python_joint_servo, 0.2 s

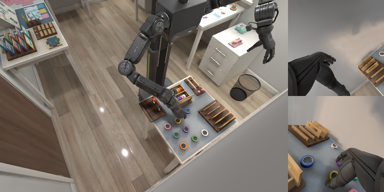R joints 16 55 -33 100 54 -40 20, 514 -272 61, 5 25 -97, 98 19 10, 39, tips 13 4 105, 13 74 106, 5 37 62, -8 34 55, -18 32 50. L joints 133 29 -115 97 92 -67 66, 561 91 437, 0 0 -100, -100 0 0, 81, tips 13 10 103, 18 -89 104, 3 -90 105, -11 -90 102, -24 -88 86. Torso joints 781. Base. Camera 760 -721 986, -45 29 -84, 53 85 1
right.servo_j([0.271, 0.967, -0.572, 1.751, 0.941, -0.689, 0.352])
right.gripper.move(0.039)
right.move_thumb(0.013, 0.004, 0.105)
right.move_index(0.013, 0.074, 0.106)
right.move_middle(0.005, 0.037, 0.062)
right.move_ring(-0.008, 0.034, 0.055)
right.move_little(-0.018, 0.032, 0.050)
left.servo_j([2.316, 0.513, -2.012, 1.689, 1.614, -1.173, 1.147])
left.gripper.move(0.081)
left.move_thumb(0.013, 0.010, 0.103)
left.move_index(0.018, -0.089, 0.104)
left.move_middle(0.003, -0.090, 0.105)
left.move_ring(-0.011, -0.090, 0.102)
left.move_little(-0.024, -0.088, 0.086)
torso.move(0.781)
base.move(0.000, 0.000, 0.000)

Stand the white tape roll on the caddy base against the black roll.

right.servo_j([0.484, 0.743, -0.704, 1.638, 0.522, -0.889, 0.325])
right.move_index(0.013, 0.075, 0.106)
right.move_little(-0.017, 0.032, 0.049)
left.servo_j([2.316, 0.515, -2.011, 1.690, 1.614, -1.173, 1.147])
